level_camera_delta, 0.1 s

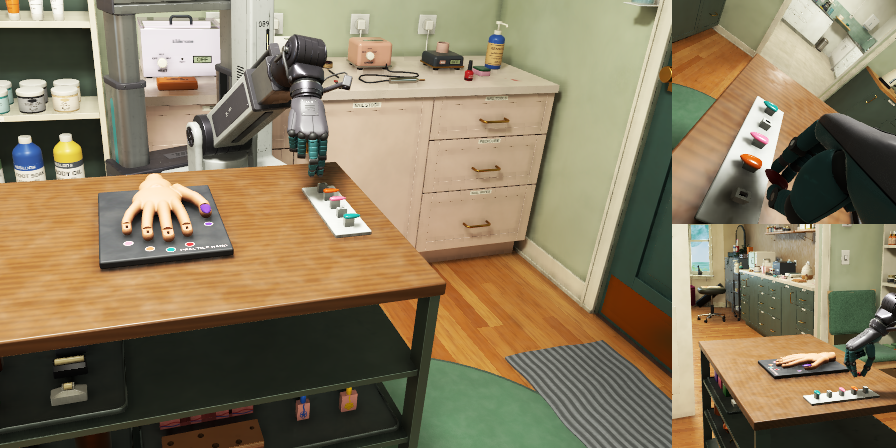R -15 457 1191, 1 100 0, 13 -1 -99, 10, tips 15 35 122, 23 61 122, 7 60 123, -8 28 65, -17 31 56. Camera 524, 3 44 90, 100 -6 0

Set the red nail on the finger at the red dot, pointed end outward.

R474493473500518501490t500508497i500497500m499494497r500500499l501500501
